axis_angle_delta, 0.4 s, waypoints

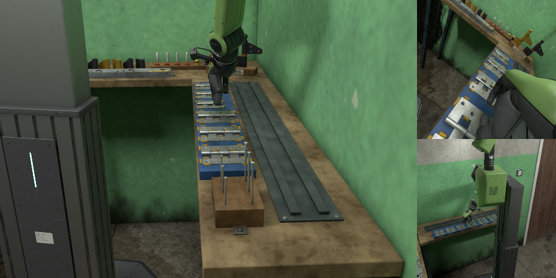R 141 -389 44, -2 -2 -100, 97 25 -2, 12, tips 17 28 107, 18 65 108, 6 44 74, -10 41 65. Base. Camera -1015 -548 406, 92 14 -37, 15 -99 0

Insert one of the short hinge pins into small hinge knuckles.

position: 1.3 -2.6 1.4; rotation: -0.32 -0.36 0.88 34.7; gripper: 0.8; thumb: 0.0 0.2 -0.1; index: 0.1 -0.5 -0.1; middle: 0.0 0.0 -0.1; ring: 0.0 0.0 0.0
base: 0.0 0.0 0.0
